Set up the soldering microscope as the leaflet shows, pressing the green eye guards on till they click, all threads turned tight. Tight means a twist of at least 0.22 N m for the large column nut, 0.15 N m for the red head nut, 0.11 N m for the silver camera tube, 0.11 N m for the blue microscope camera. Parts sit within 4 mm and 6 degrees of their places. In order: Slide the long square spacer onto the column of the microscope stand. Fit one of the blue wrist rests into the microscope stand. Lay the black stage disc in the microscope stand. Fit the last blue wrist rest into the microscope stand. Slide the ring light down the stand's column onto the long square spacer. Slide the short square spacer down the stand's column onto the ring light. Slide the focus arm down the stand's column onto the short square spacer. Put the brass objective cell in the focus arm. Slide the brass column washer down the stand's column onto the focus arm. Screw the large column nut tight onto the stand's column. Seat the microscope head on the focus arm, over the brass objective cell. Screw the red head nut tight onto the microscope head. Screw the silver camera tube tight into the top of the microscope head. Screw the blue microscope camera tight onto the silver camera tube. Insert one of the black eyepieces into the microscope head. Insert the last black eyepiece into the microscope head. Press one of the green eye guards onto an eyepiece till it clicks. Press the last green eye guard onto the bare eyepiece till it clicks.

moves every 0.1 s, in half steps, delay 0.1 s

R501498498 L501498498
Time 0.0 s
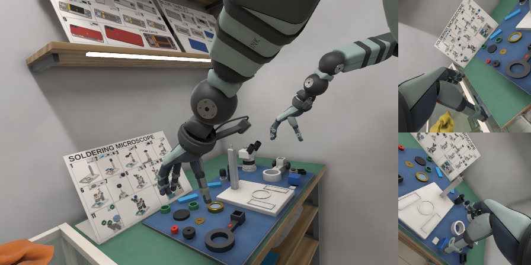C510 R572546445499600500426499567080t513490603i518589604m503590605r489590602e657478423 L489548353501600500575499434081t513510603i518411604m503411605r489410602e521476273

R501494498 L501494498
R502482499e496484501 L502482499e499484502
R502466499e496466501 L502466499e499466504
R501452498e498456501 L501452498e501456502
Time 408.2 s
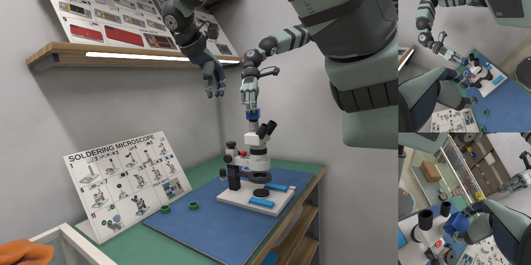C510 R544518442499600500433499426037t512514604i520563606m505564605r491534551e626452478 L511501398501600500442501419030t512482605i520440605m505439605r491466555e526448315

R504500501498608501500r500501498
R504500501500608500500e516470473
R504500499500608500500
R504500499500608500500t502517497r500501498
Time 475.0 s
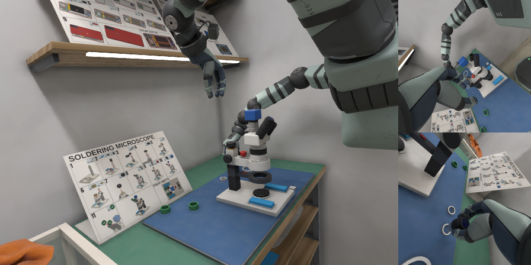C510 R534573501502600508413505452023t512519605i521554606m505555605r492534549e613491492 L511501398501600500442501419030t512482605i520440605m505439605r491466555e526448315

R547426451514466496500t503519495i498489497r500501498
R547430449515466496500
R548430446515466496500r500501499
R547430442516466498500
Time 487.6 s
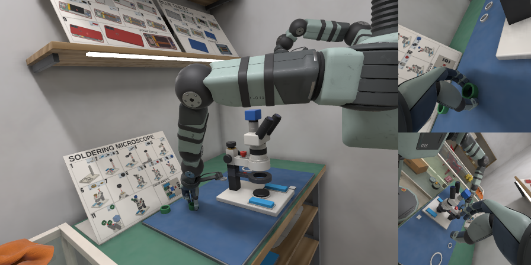C510 R582500483501600500428500431038t513514605i520564605m505564605r492534555e662460481 L485598436501600500533499406033t513484605i520438605m505438605r491466555e500495367

Lt500496500i500505500m500505500
Lt499500500i500505500m501500500
Lt500496499i500501500m500502499
Lt501487497i499504499m500505498r500500499
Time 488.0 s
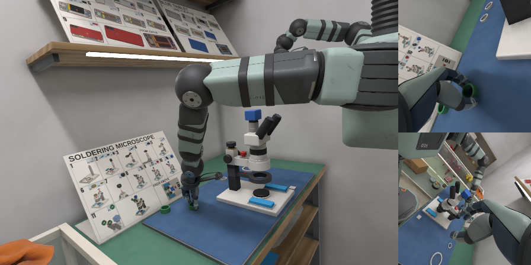C510 R582500483501600500428500431038t513514605i520564605m505564605r492534555e662460481 L485598436501600500533499406032t512484605i520441605m506439605r491466555e500495367

Lt502479495i499507498m499509497r500500497
Lt502478494i499510498m499511497
L501496498i499511497m500512496
L501486498t502479494r500500498
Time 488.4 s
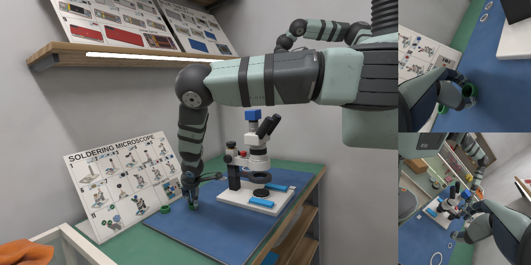C510 R582500483501600500428500431038t513514605i520564605m505564605r492534555e662460481 L485597436501600500533499406028t513481604i520441605m505440605r491466552e500495367

L501470498r500500498
L503448497499506502500r500500498
L510426497496514507500e504444484
L518408497494522510500r500499498
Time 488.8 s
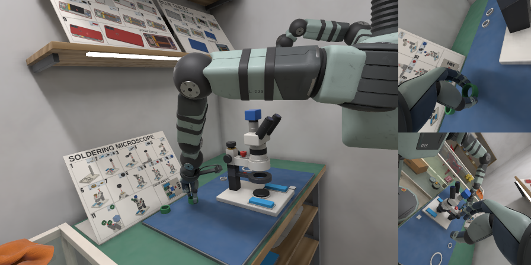C510 R582500483501600500428500431038t513514605i520564605m505564605r492534555e662460481 L486585436497600498526499404028t513482604i521441605m506440605r491466550e501487364

L526398497495526512500
L532396496495528512500
L538398494493530512500r500499498
L540400496495530514500
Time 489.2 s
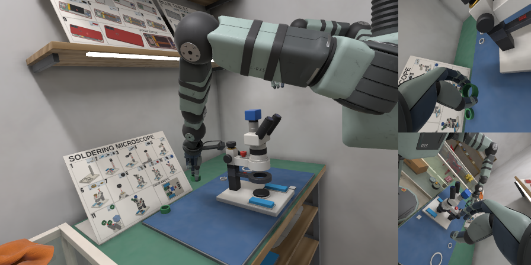C510 R582500483501600500428500431038t513514605i520564605m505564605r492534555e662460481 L492565435489599496508497400028t513482604i521441605m506440605r491465548e505469360

L543400497495530514500e531434477
L547402496497530513500
L550404495497530513500
L556406494497530513500
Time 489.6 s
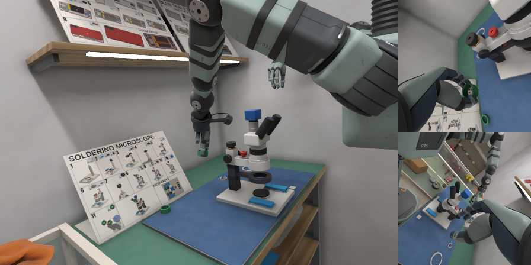C510 R582500483501600500428500431038t513514605i520564605m505564605r492534555e662460481 L501544435478597497486494401028t513482604i521441605m506440605r491464547e513455354

L561408495499528513500
L565414496502528514500
L569418495502530514500
L575422493502530514500
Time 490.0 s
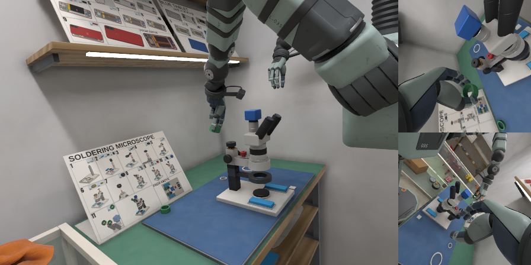C510 R582500483501600500428500431038t513514605i520564605m505564605r492534555e662460481 L517523435467594505463492408028t513482604i521441605m506440605r491464547e523443348

L581428493502530514500
L587438492501530512500
L593448492503530512500e526482481
L599462491505530513500e503498487
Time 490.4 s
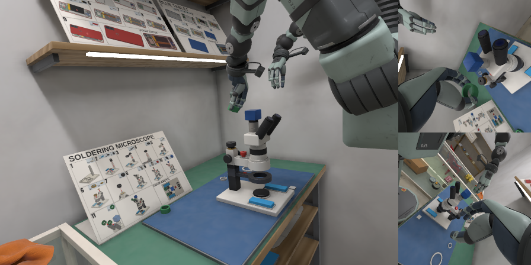C510 R582500483501600500428500431038t513514605i520564605m505564605r492534555e662459481 L536510434460590515444489418028t513482604i521441605m506440605r491464547e533437343

L601476490505530513500e491506498
L602496488507530513500e485510514
L602514488507530511500e491506527
L593534490507528511500e504498540
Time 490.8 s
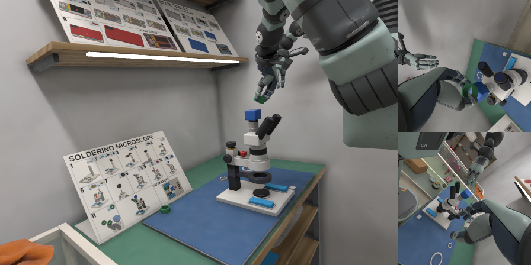C510 R582500483501600500428500431038t513514605i520564605m505564605r492534555e662459481 L555510433456586527430487430028t513482604i521441605m506440605r491464547e531438345

L577548493507526511500
L549548498506520507500t503478494
L523538500505512503500
L504522499
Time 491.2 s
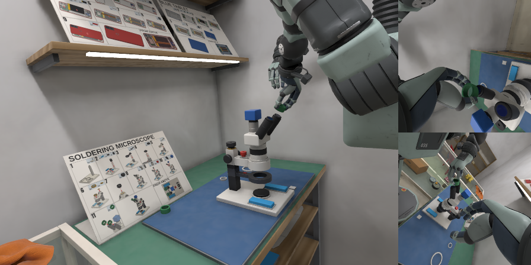C510 R583500483500600500428500431038t513514605i520564605m505564605r492534555e662459481 L567519434456582537421485440028t514482605i521441605m506440605r491464547e533437354

L499508498
hold
hold
hold
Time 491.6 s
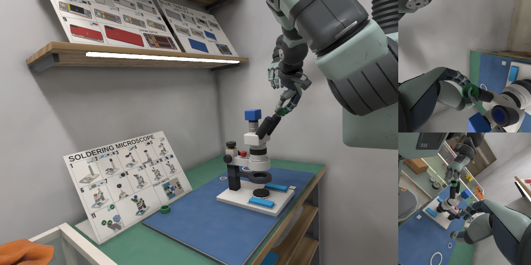C510 R582500483501600500428500431038t513514605i520564605m505564605r492534555e662459481 L567520434456582538421485440028t514482605i521441605m506441605r491464547e533438355

hold
hold
L499498496
hold
hold
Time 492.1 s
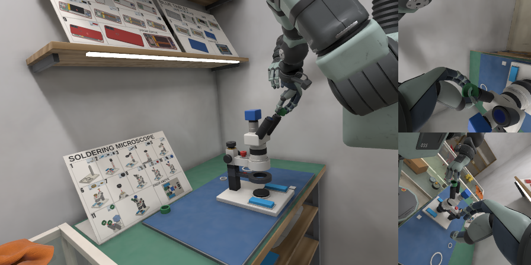C510 R582500483501600500428500431038t513514605i520564605m505564605r492534555e662459481 L566520434456582538421485440028t514482605i521441605m506441605r491464547e533438355

hold
hold
hold
L499500496
hold
L501500496
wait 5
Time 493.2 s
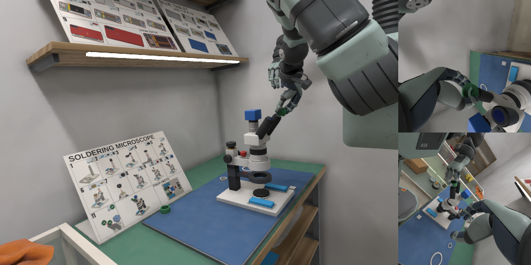C510 R582500483501600500428500431038t513514605i520564605m505564605r492534555e662459481 L567520434456582538421485440028t514482605i521441605m506441605r491464547e533438355

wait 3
L499500498
L498504501
L496506501498498501500
L496506501
L498506501
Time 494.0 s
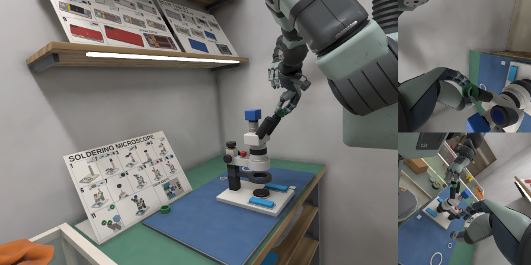C510 R582500483501600500428500431038t513514605i520564605m505564605r492534555e662459481 L566522434456582536422484440028t514482605i521441605m506441605r491464547e533438356

L498506501
L496506499
L496506499
L498504499
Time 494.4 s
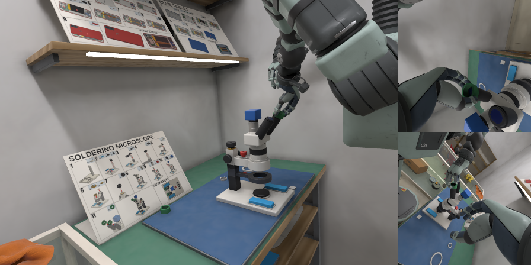C510 R582500483501600500428500431038t513514605i520564605m505564605r492534555e662459481 L565523435456582536422484440028t514482605i521441605m506441605r491464547e532439357

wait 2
Lt500489498i499505499m500505499
Lt500499500i500501500m500501500
Lt500501500i500499500m500499500
hold
Lt500500499i500499500m500499500
Li500499500m500499500
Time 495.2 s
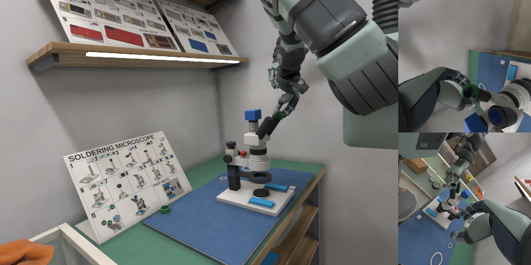C510 R582500483501600500428500431038t513514605i520564605m505564605r492534555e662459481 L565523435456582536422484440033t514484604i521440605m506439605r491464547e532439358

Lt500504500i500495500m500495500
Lt500506500i500494500m500493500r500501504
Lt499504500i499495500m500496500
Lt499501500r500501504
L503496495r500501504
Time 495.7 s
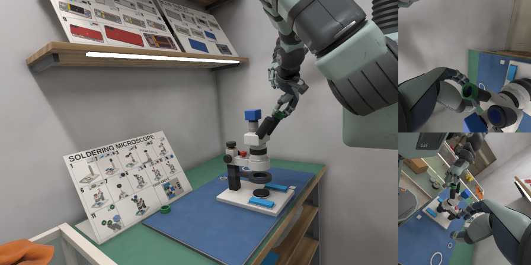C510 R582500483501600500428500431038t513514605i520564605m505564605r492534555e662459481 L565523435456582536422484440043t513489604i520434605m506433605r491465551e532439358

L506488492r500501504
L508484490
L509482487r500500502
L506486490
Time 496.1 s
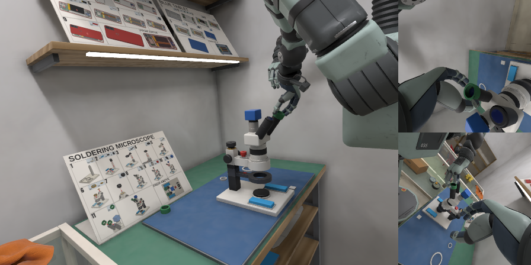C510 R582500483501600500428500431038t513514605i520564605m505564605r492534555e662459481 L566520434456582537422484440042t513488604i520433605m506433605r492466555e533437355

L502494493
hold
hold
hold
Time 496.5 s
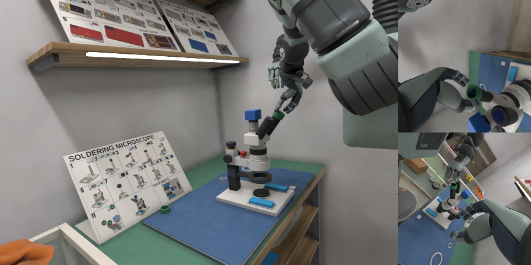C510 R582500483501600500428500431038t513514605i520564605m505564605r492534555e662459481 L567520433456582536422484440042t513488604i520433605m506433605r492466555e534437355

Lt500496500i500503500m500504500
Lt500493500i500507500m500507500
Lt500490500i500510500m500510500
Lt500489500i500511500
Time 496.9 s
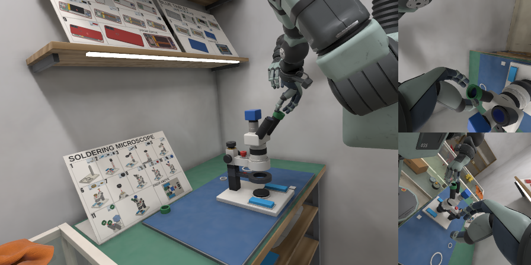C510 R582500483501600500428500431038t513514605i520564605m505564605r492534555e662459481 L567520433456582536422484440033t513484604i520438605m506438605r492466555e534437355

Lt500495499i500502499m499502499
Lt500501500i500501500m500501500
Lt499500500i500502500m500504500
Lt500500501i500499500m500500501
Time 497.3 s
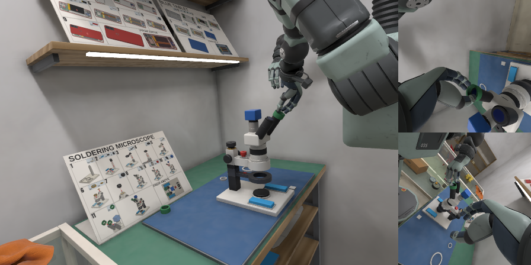C510 R582500483501600500428500431038t513514605i520564605m505564605r492534555e662459481 L567520433456582536422484440021t513478604i520444605m505444605r492466555e534437355

Lt501490498i499504499m500504499r500500499
Lt500499500i500501500m500501500r500501500
Lt500499500i500499501
Lt500494499i500502500m500504499r500500499
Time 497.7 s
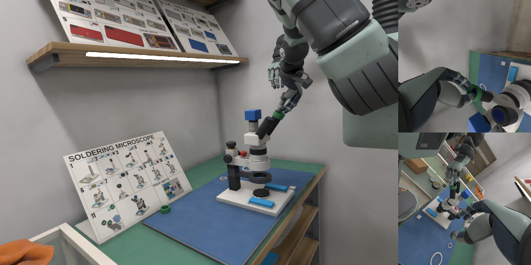C510 R582500483501600500428500431038t513514605i520564605m505564605r492534555e662459481 L567520433456582536422484440015t513474604i520446605m505446605r492466555e534437355

Lt500501500i500501500m500501500r500499500
Lt500497499i500503499m500502499
Lt500503501i501500500m500498501r500500501
Lt500502501
Li500499501
L499500498
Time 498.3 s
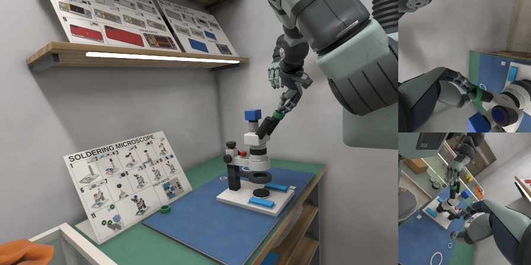C510 R582500483501600500428500431038t513514605i520564605m505564605r492534555e662459481 L567520433456582536422484440015t513474604i520447605m505447605r492466556e534437355

L496506501
L494510502
L492512502
L489516505
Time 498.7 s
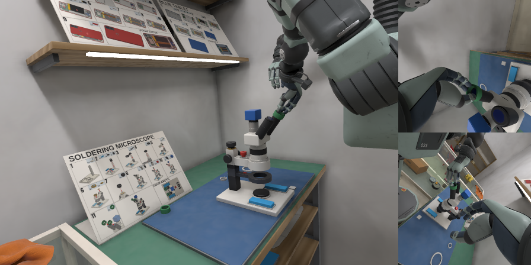C510 R583500482500600500428500431038t513514605i520564605m505564605r492534555e662459481 L567520434456582537421485440015t512475605i520447605m505447605r492466556e533437356

L487520505
L483522506
L482524509
L481524507
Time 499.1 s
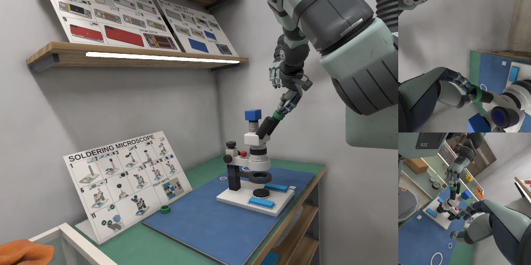C510 R583500482500600500428500431038t513514605i520564605m505564605r492534555e662459481 L567521434456582538421485440015t512476605i519448605m505448605r492466556e533438356

L479526507t501498500i501498500m500498501
hold
hold
hold
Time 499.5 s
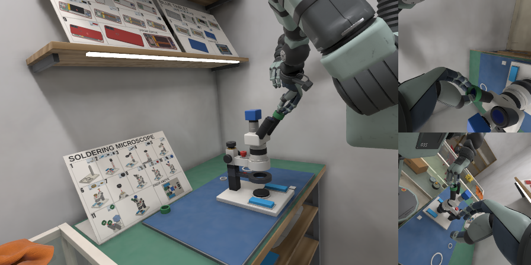C510 R583500482500600500428500431038t513514605i520564605m505564605r492534555e662459481 L567521434455581538422485440015t511475604i520447605m505447605r492466556e533438357

L494498500t503501500i500496500m500497500
L497492495t503505500i500491500m500492500
L508482490t501510500i500490500m500489500
L517472479t499512500i500490500m500489500
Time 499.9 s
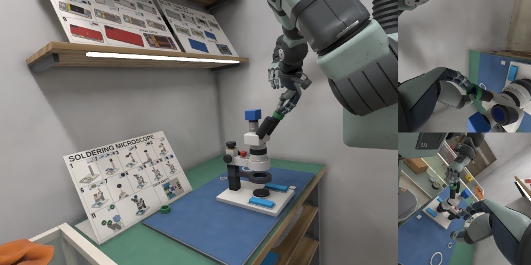C510 R581501484501600499428500431038t513514605i520564605m505564605r492534555e661459481 L567519434456582536422484440031t513481604i520438605m505438605r492466556e534437354

L517476479t499510500i500493500m500492500
L509488487m500496500
Lm500499500
hold
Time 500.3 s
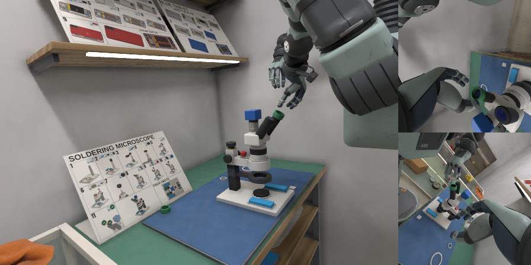C510 R583500483500600500428500431038t513514605i520564605m505564605r492534555e662459481 L569516431456582537422484440044t513489604i520433605m505432605r492466556e536435351

hold
hold
L508484490t500502500i500498500m500498500e490504494
L510468483499500498500e483506484
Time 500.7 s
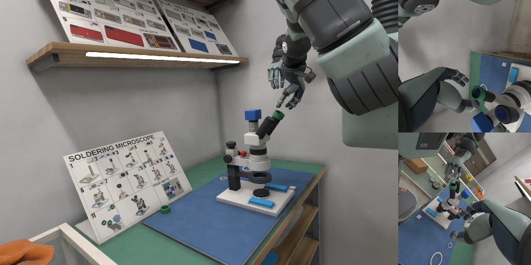C510 R582500483501600500428500431038t513514605i520564605m505564605r492534555e662459481 L569515432456582536421484440045t513489604i520432605m505432605r492466556e535436351

L485454481497492497500e478508462
L452448483494486493500e465520453
L423462489494482491500e448534460
L403486494493478489500e447536470
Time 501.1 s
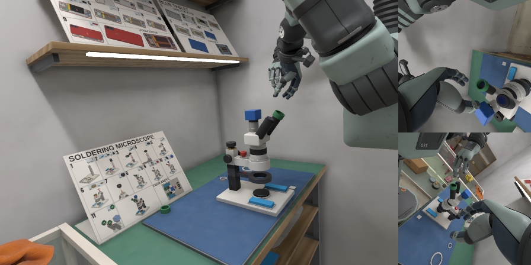C510 R582500483500600500428500431038t513514605i520564605m505564605r492534555e662459481 L560506428457585530426486434047t513491604i520431605m505431605r492466556e527440342

L397508500493478489500
L400520503495478489500
L406532504496478491500
L408540503496480491500
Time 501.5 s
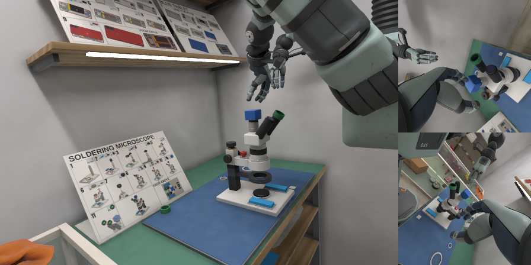C510 R582500483501600500428500431038t513514605i520564605m505564605r492534555e662459481 L536512429461590518438488422047t513491604i520431605m505431605r492466556e518448339

L410546505495480489500
L411552507495478489500
L413556506497478488500
L417558505497480488500
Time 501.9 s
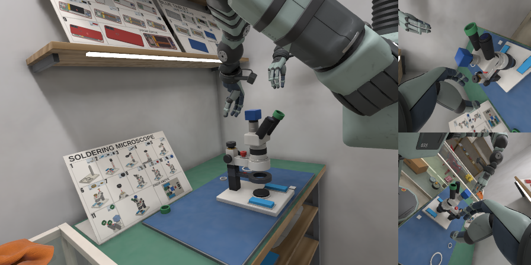C510 R582500483501600500428500431038t513514605i520564605m505564605r492534555e662459481 L517524430468594509450491414047t513491604i520431605m505431605r492466556e511455340

L419562505497480490500
L421564506499478490500
L423566506499478488500
L425568507499480488500
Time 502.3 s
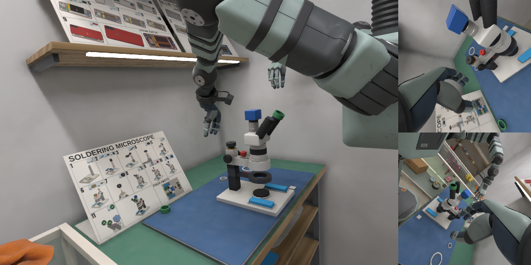C510 R582500483501600500428500431038t513514605i520564605m505564605r492534555e662459481 L500538432475597502464493407048t513491604i520431605m505431605r492466556e506464343

L427570506499480490500
L427570505499480490500
L429572504501480487500
L431574505501478487500
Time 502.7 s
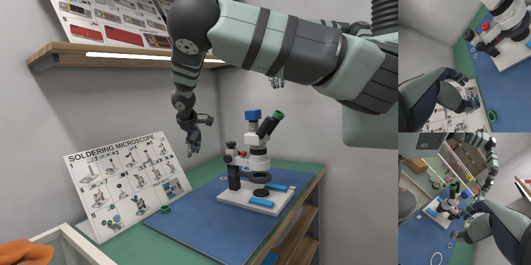C510 R582500483501600500428500431038t513514605i520564605m505564605r492534555e662459481 L484554433484599498478495403048t513491604i520431605m505431605r492466556e501474348

L431574505501478489500
L433576505503480489500
L435578504503480489500
L437580504503480489500
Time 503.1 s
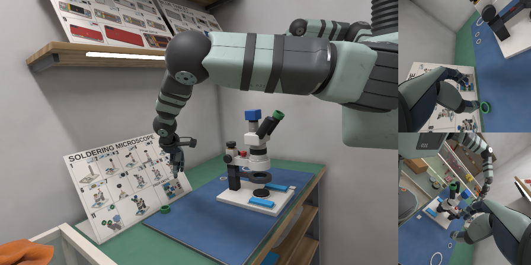C510 R582500483501600500428500431038t513514605i520564605m505564605r492534555e662460481 L471569434492600497491497400048t513491604i520431605m505431605r492466556e499487355

L441582503503478489500
L447580501504480491500
L461570502504484493500
L477558500503490495500
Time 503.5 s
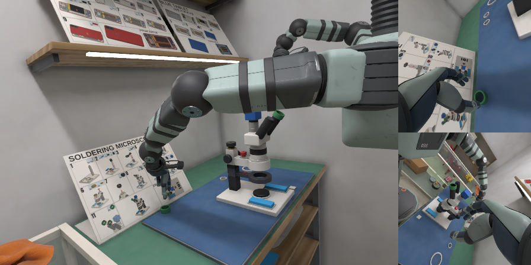C510 R582500483501600500428500431038t513514605i520564605m505564605r492534555e662460481 L460588435500600499506499400048t513491604i520431605m505431605r492466556e499503363

L491532498
hold
L501498498501498502500
L501498498
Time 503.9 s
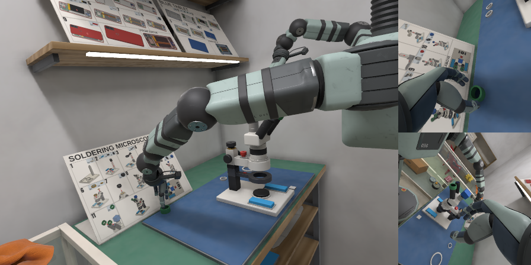C510 R582500483501600500428500431038t513514605i520564605m505564605r492534555e662460481 L459591435501600499507499400048t513491604i520431605m505431605r492466556e500507365

hold
hold
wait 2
L504496499
hold
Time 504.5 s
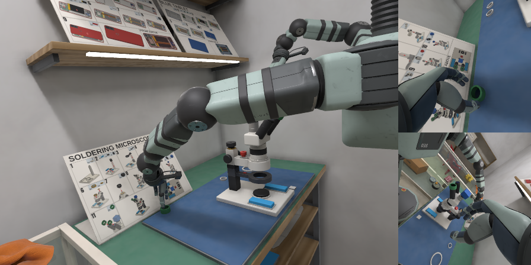C510 R582500483501600500428500431038t513514605i520564605m505564605r492534555e662460481 L459591435500600499508499400048t513491604i520431605m505431605r492466556e500507365

L501498498
hold
hold
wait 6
L503514497
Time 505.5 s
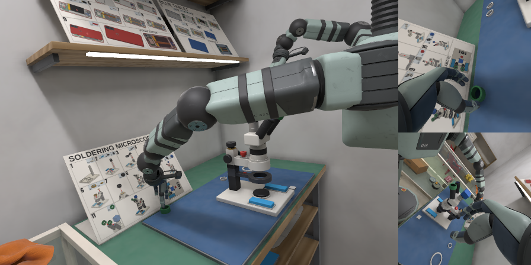C510 R582500483501600500428500431038t513514605i520564605m505564605r492534555e662460481 L459591435500600499508499400048t513491604i520431605m505431605r492466556e500507365

L503530497
L503532497
L503524497
L503512497
